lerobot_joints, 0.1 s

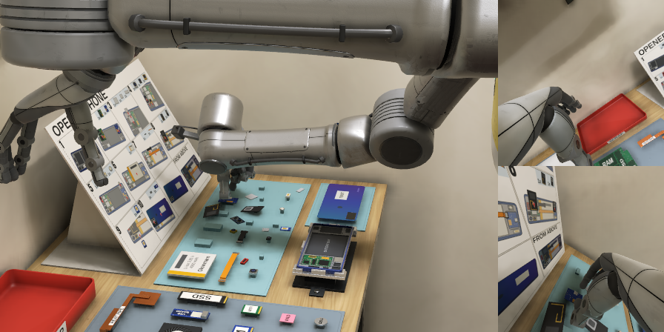R joints 21 26 -5 62 -11 -83 99, 595 -585 29, 6 -2 -100, -9 -100 2, 10, tips 17 32 122, 18 69 124, 7 47 81, -11 44 71. L joints 89 32 -83 85 -123 71 -100, 673 -26 310, 0 0 -100, -100 0 0, 104, tips 9 10 133, 25 -112 135, 6 -113 135, -11 -113 131. Torso joints 882. Base. Camera 195 876 736, 22 -89 -39, -97 -23 -2
{"right_j1.pos": 21.3, "right_j2.pos": 25.7, "right_j3.pos": -4.6, "right_j4.pos": 61.6, "right_j5.pos": -11.4, "right_j6.pos": -83.1, "right_j7.pos": 98.9, "right_grip.pos": 10, "right_thumb_x.pos": 16.6, "right_thumb_y.pos": 31.7, "right_thumb_z.pos": 122.4, "right_index_x.pos": 17.9, "right_index_y.pos": 69.4, "right_index_z.pos": 123.8, "right_middle_x.pos": 7.2, "right_middle_y.pos": 46.7, "right_middle_z.pos": 80.7, "right_ring_x.pos": -10.8, "right_ring_y.pos": 43.5, "right_ring_z.pos": 71.0, "left_j1.pos": 89.0, "left_j2.pos": 32.1, "left_j3.pos": -82.9, "left_j4.pos": 85.3, "left_j5.pos": -122.8, "left_j6.pos": 70.6, "left_j7.pos": -100.2, "left_grip.pos": 100, "left_thumb_x.pos": 8.8, "left_thumb_y.pos": 9.9, "left_thumb_z.pos": 133.1, "left_index_x.pos": 24.9, "left_index_y.pos": -112.5, "left_index_z.pos": 134.8, "left_middle_x.pos": 6.5, "left_middle_y.pos": -112.6, "left_middle_z.pos": 135.3, "left_ring_x.pos": -11.4, "left_ring_y.pos": -113.2, "left_ring_z.pos": 131.3, "t1.pos": 881.7, "forward.pos": 0.0, "left.pos": 0.0, "turn_left.pos": 0.0}

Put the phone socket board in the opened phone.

{"right_j1.pos": 21.3, "right_j2.pos": 25.6, "right_j3.pos": -4.9, "right_j4.pos": 60.9, "right_j5.pos": -11.7, "right_j6.pos": -82.3, "right_j7.pos": 99.3, "right_grip.pos": 10, "right_thumb_x.pos": 16.5, "right_thumb_y.pos": 31.5, "right_thumb_z.pos": 122.5, "right_index_x.pos": 17.9, "right_index_y.pos": 69.3, "right_index_z.pos": 123.9, "right_middle_x.pos": 7.1, "right_middle_y.pos": 46.7, "right_middle_z.pos": 80.8, "right_ring_x.pos": -10.8, "right_ring_y.pos": 43.5, "right_ring_z.pos": 71.1, "left_j1.pos": 89.0, "left_j2.pos": 32.0, "left_j3.pos": -82.9, "left_j4.pos": 85.2, "left_j5.pos": -122.8, "left_j6.pos": 70.5, "left_j7.pos": -100.3, "left_grip.pos": 100, "left_thumb_x.pos": 8.8, "left_thumb_y.pos": 9.9, "left_thumb_z.pos": 133.1, "left_index_x.pos": 24.9, "left_index_y.pos": -112.5, "left_index_z.pos": 134.8, "left_middle_x.pos": 6.5, "left_middle_y.pos": -112.6, "left_middle_z.pos": 135.3, "left_ring_x.pos": -11.4, "left_ring_y.pos": -113.2, "left_ring_z.pos": 131.3, "t1.pos": 881.7, "forward.pos": 0.1, "left.pos": 0.0, "turn_left.pos": 0.0}
